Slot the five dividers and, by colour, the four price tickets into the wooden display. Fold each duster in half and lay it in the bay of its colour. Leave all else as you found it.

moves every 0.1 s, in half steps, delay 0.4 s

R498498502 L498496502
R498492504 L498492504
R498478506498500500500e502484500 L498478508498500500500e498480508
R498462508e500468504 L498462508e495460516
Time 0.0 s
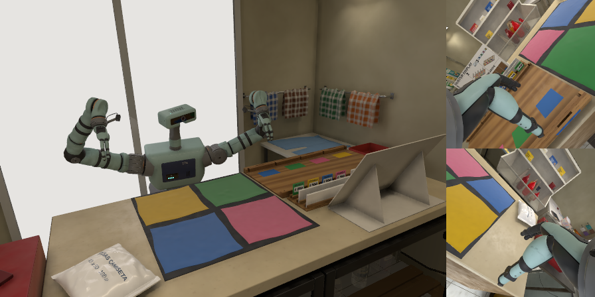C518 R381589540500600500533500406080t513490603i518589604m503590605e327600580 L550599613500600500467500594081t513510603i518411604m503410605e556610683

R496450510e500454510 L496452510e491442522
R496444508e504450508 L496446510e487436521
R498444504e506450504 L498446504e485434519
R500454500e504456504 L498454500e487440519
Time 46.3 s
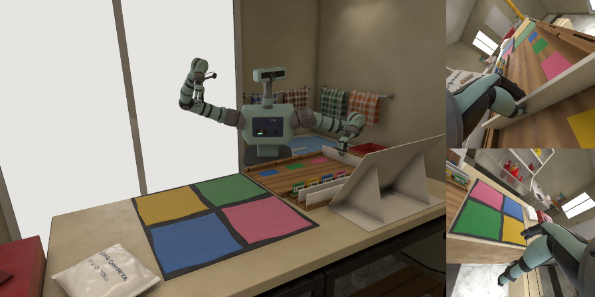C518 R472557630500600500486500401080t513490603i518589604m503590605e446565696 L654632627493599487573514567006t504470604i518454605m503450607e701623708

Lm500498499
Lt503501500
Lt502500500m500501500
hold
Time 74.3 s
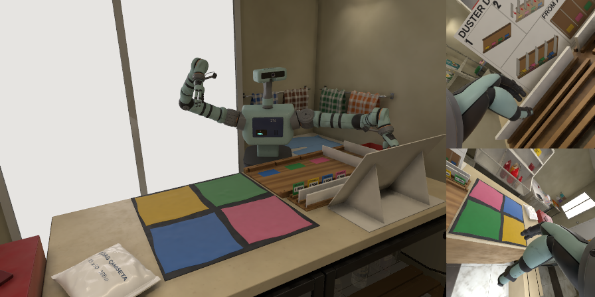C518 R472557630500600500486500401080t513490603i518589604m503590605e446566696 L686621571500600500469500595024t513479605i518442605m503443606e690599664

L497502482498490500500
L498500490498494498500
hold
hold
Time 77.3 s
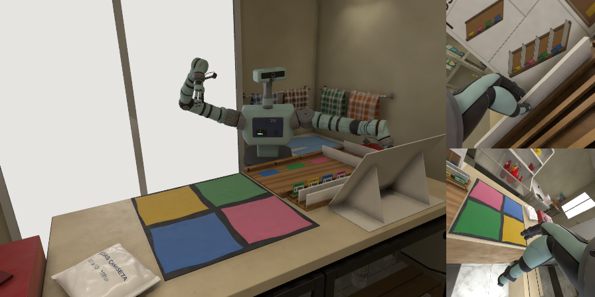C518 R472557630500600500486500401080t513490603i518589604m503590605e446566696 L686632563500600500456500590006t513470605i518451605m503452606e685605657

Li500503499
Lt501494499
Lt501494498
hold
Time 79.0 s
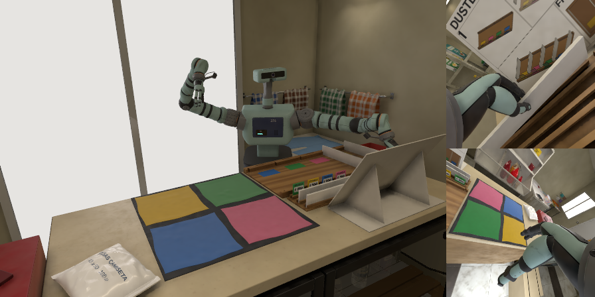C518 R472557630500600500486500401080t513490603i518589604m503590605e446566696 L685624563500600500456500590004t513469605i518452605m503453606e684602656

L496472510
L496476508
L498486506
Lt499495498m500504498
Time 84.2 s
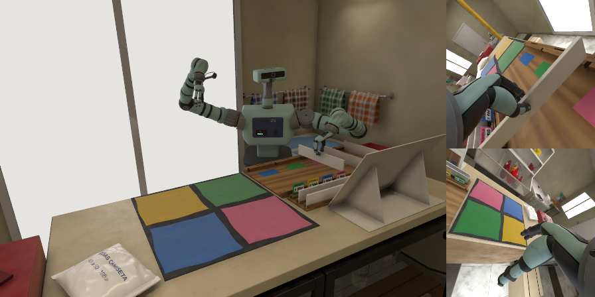C518 R472557630500600500486500401080t513490603i518589604m503590605e446566696 L618624608499600499592502539004t513470604i518453605m503454605e688611661

hold
hold
L500498502
Le496512498
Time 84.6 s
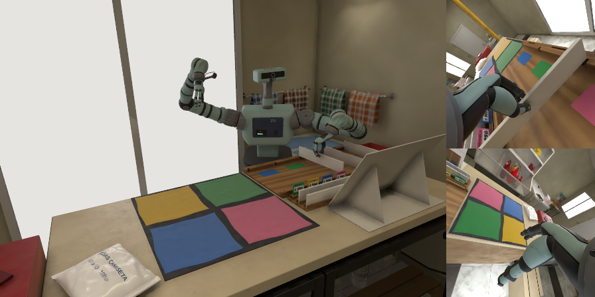C518 R472557630500600500486500401080t513490603i518589604m503590605e446566696 L618625608499600499592501538004t512470604i518453605m503454605e688612662

L502500504500502502500
hold
L500498502
L500498502498500502500
hold
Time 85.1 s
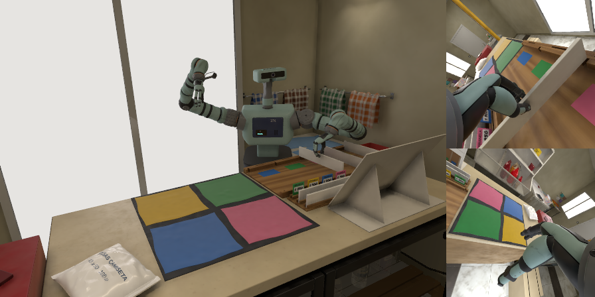C518 R472557630500600500486500401080t513490603i518589604m503590605e446566696 L618626608499600499593501538004t512470604i518453605m503454605e687613661

hold
hold
hold
L502498502
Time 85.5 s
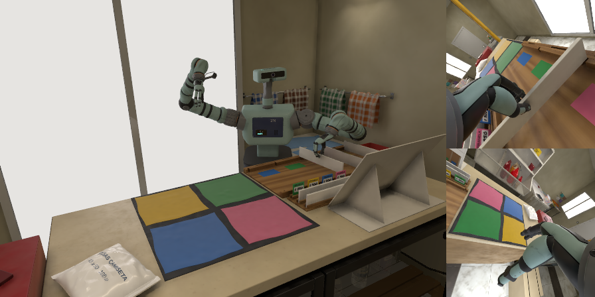C518 R472557630500600500486500401080t513490603i518589604m503590605e446566696 L618626608498600498593503537004t512470604i518453605m503454605e687614662

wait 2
L500498502502502500500
hold
L500498502
hold
L500498502
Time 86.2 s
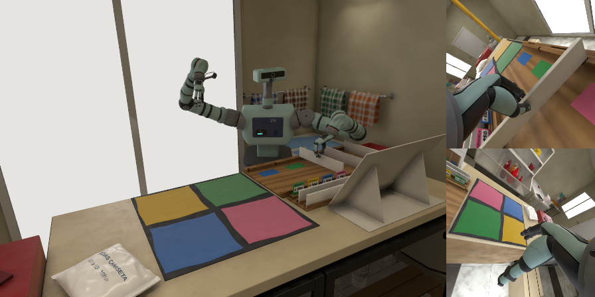C518 R472557630500600500486500401080t513490603i518589604m503590605e446566696 L618626608497600498593503537004t512470604i518453605m503454605e688615662

L500500502
L500502504
hold
L502498502
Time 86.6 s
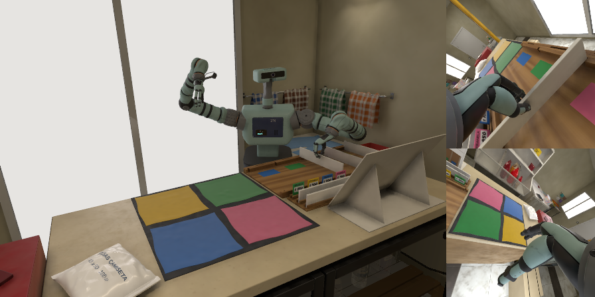C518 R472557630500600500486500401080t513490603i518589604m503590605e446566696 L618627608497600499593503537004t512470604i518453605m503454605e687615662

hold
hold
hold
L500500502
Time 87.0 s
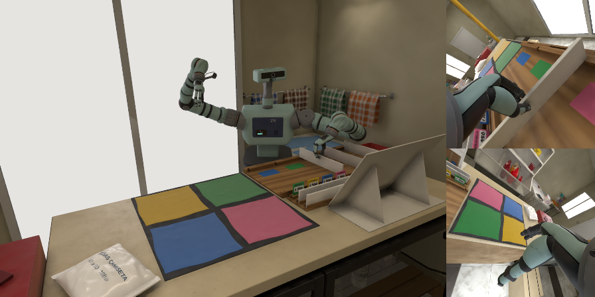C518 R472557630500600500486500401080t513490603i518589604m503590605e446566696 L618627608497600499593503536004t512470604i518453605m503454605e687615662

L500502502
L500504502
L500506504
L500506504t501494499i500504499
L500506502
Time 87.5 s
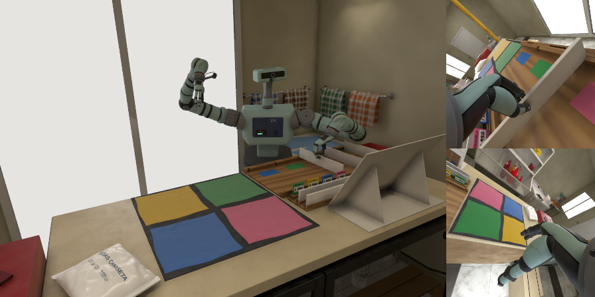C518 R472557630500600500486500401080t513490603i518589604m503590605e446566696 L618628608497600499593503537004t512470604i518453605m503454605e687615662

L500508502
L500508502
L500504502
L500502502
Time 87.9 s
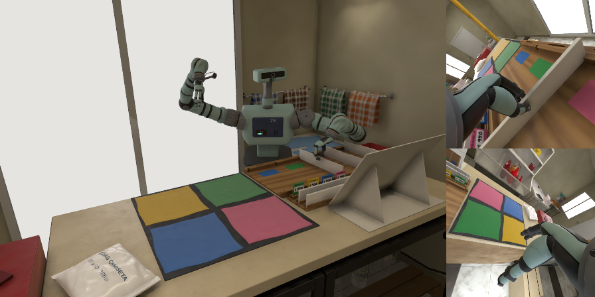C518 R472557630500600500486500401080t513490603i518589604m503590605e446566696 L618630608497600499593503536004t513470605i518453605m503454605e687616663

hold
hold
hold
Lt500497499i500502499m500501499
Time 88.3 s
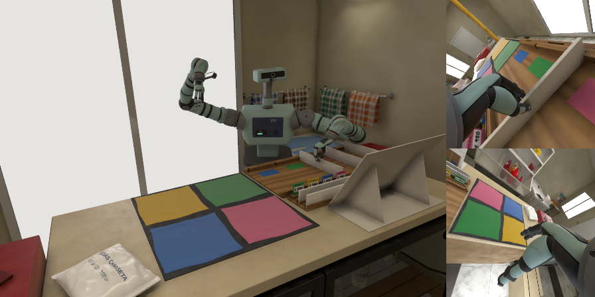C518 R472557630500600500486500401080t513490603i518589604m503590605e446566696 L618632608497600499593503537004t513470605i518453605m503454605e687618663

Lt499500500i500501500m500501500
Lt500501500i500499500m500499500
Lt500502500i500498500m500498500
Lt500502500i500497500m500497500
Lt500503500i500497500m500497500
Lt500507500i500492500m500491500
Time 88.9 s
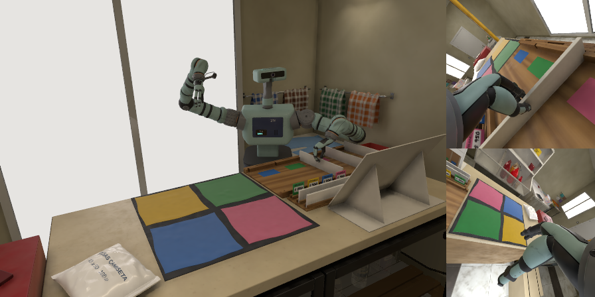C518 R472557630500600500486500401080t513490603i518589604m503590605e446566696 L618632608497600499593503537005t513471605i518453605m503454605e687618663

hold
Lt500504500
hold
L500496502
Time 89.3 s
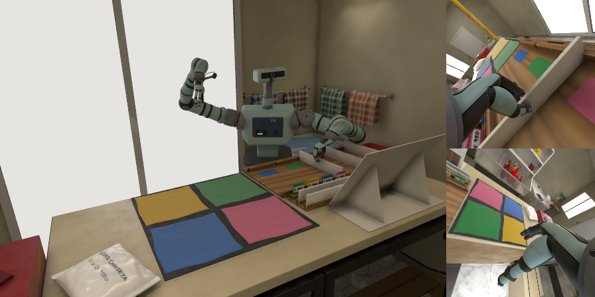C518 R472557630500600500486500401080t513490603i518589604m503590605e446566696 L618632608497600499593503536010t512473605i518450606m503451605e687618663

hold
hold
hold
L502478504
L502458504
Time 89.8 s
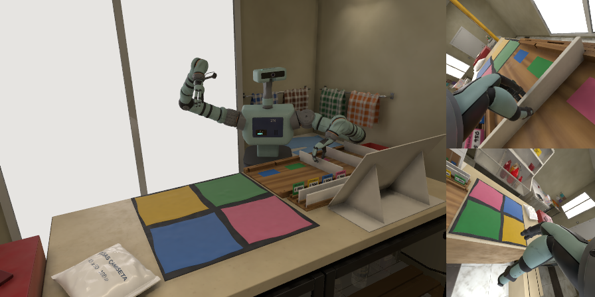C518 R472557630500600500486500401080t513490603i518589604m503590605e446566696 L618632608497600499593503536023t512479605i518443605m503443605e687618663

L500452502
L500452500
L502458498500494500500
L504466494500486500500
L509474486500478500500
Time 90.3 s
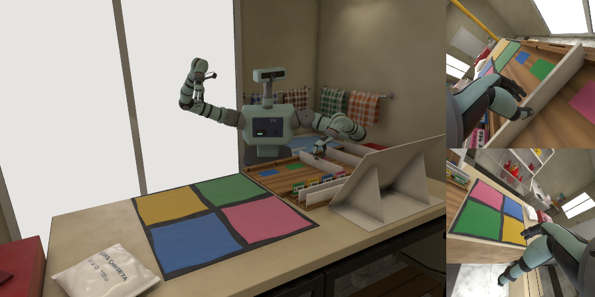C518 R472557630500600500486500401080t513490603i518589604m503590605e446566696 L618628608497600499593503537023t512479605i518443605m503443605e688615662

L511478478500470500500
L511484476500464498500
L511490476500464498500e498488496
L511492478500470498500e496494494
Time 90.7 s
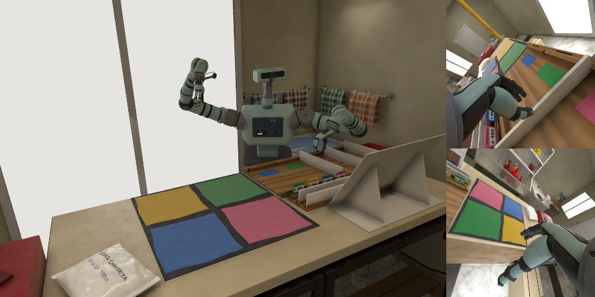C518 R472557630500600500486500401080t513490603i518589604m503590605e446566696 L619619607498600499591502541023t512479605i518443605m503443605e688608661

L509494484500474498500
L506496492
L502496500500496500500
hold
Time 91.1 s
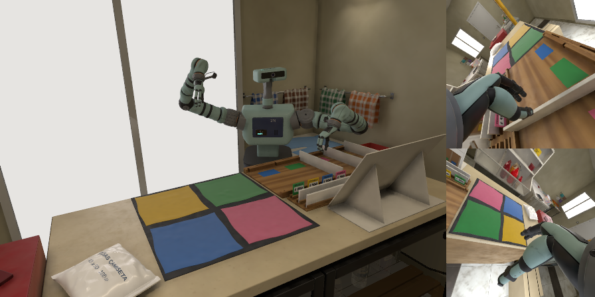C518 R472557630500600500486500401080t513490603i518589604m503590605e446566696 L621616602499600499578501563023t512479605i518443605m503443605e688604661

hold
hold
L500498502 B504494501
B510484503
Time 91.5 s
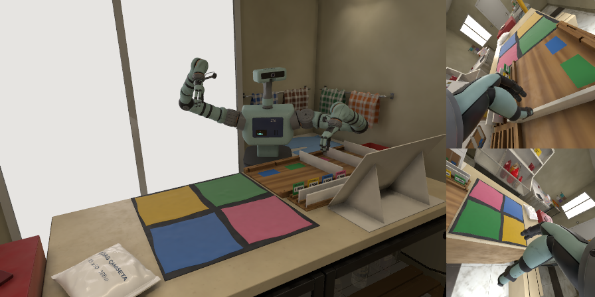C518 R472557630500600500486500401080t513490603i518589604m503590605e446566696 L623616599500600500570500572023t512479605i518443605m503443605e688603660

B517473506
B524463507
B529456508
B532451510
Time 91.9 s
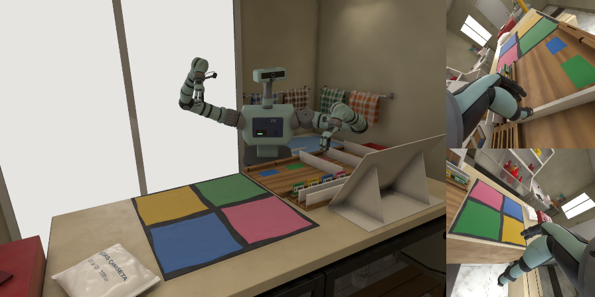C518 R472556630500600500486500401080t513490603i518589604m503590605e445566695 L622616599499600500569501572023t512479605i518443605m503443605e687603660

B533450510
B533451510
B530454509
B526461508
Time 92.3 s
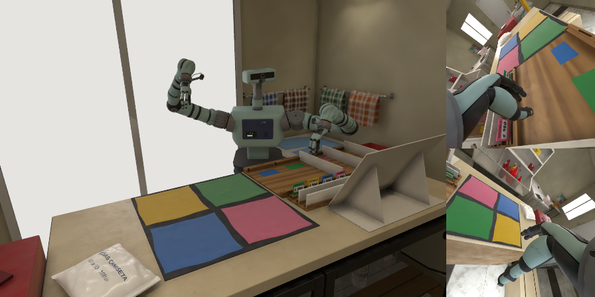C518 R453557618501600500488500401080t513490603i518589604m503590605e429566685 L605616591500600500568500573023t512479605i518443605m503443605e671603654

B520470506
B513480504
B506491502
hold
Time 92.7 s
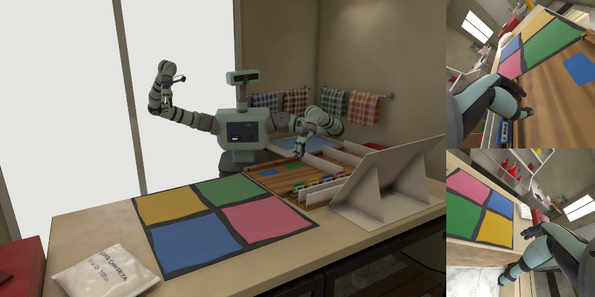C518 R434557604501600500491500400080t513490603i518589604m503590605e407566670 L586616581500600500566500575023t512479605i518443605m503443605e651603647

hold
hold
hold
hold
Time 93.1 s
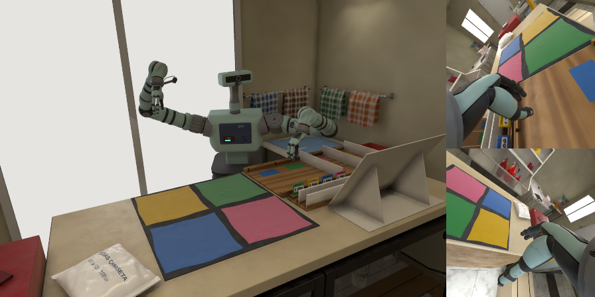C518 R427557599501600500492500400080t513490603i518589604m503590605e397565663 L579616577500600500565500576023t512479605i518443605m503443605e642603644

hold
hold
hold
hold
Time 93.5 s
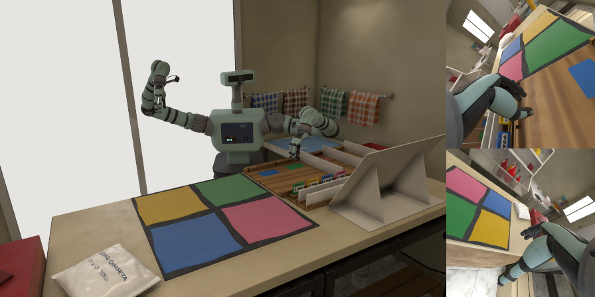C518 R429557599500600500492500400080t513490603i518589604m503590605e398566663 L581616578499600500565500576023t512479605i518443605m503443605e642603643

L504498498500494500500
L506498490500488500500
L507496486500484500500
L509496486500482500500
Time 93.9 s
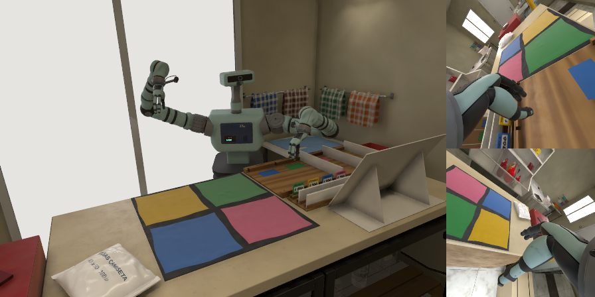C518 R428557599500600500492500400080t513490603i518589604m503590605e397566663 L581616578500600500565500576023t512479605i518443605m503443605e642603643

L511496486498482500500
L513498483498480500500
L515498479500476500500
L517498475500472500500
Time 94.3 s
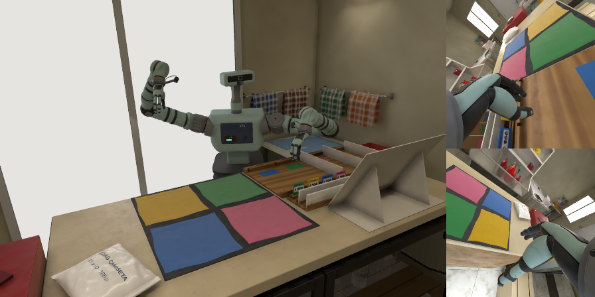C518 R428557599500600500492500400080t513490603i518589604m503590605e398566663 L582616575500600500557500582023t512479605i518443605m503443605e641602643

L519498471500470498500
L521500469500468498500
L524500465498466500500
L526498463498464500500
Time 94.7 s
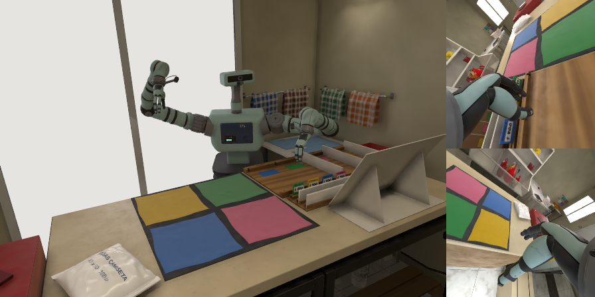C518 R428557599500600500492500400080t513490603i518589604m503590605e398566663 L585616571499600500542500591023t512479605i518443605m503443605e641601642

L526500461498464500500
L526500459498466500500
L528504459500466498500
L526506459500466498500
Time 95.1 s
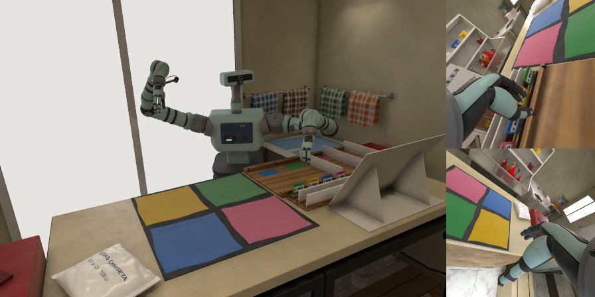C518 R428557599500600500492500400080t513490603i518589604m503590605e398566663 L590616562500600500518500598023t512479605i518443605m503443605e639600639

L526508461498470498500
L524510463498472500500
L524510467498474500500
L521510469498476498500
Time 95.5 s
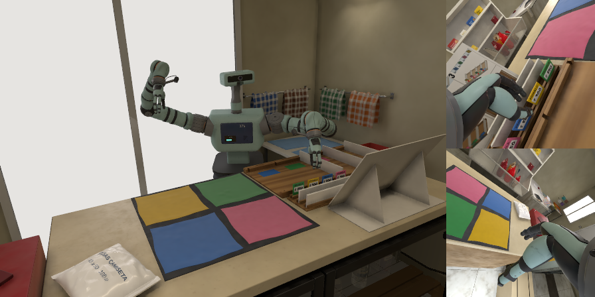C518 R428557599500600500492500400080t513490603i518589604m503590605e397566663 L597618553500600501492499600023t512479605i518443605m503443605e635599634

L519510473498480498500
L517508475498482500500
L515506479500484500500
L513506483500486498500
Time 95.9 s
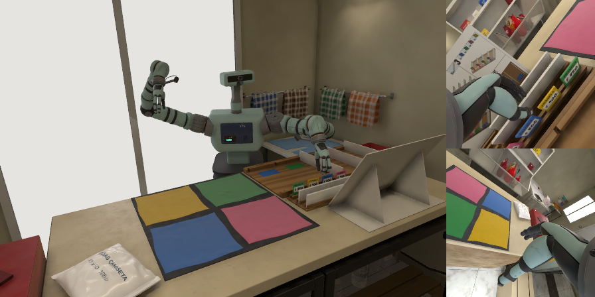C518 R428557599500600500492500400080t513490603i518589604m503590605e397566663 L602620545500600500471500596023t512479605i518443605m503443605e631600629

L506502490
L504498498498498500500
hold
hold
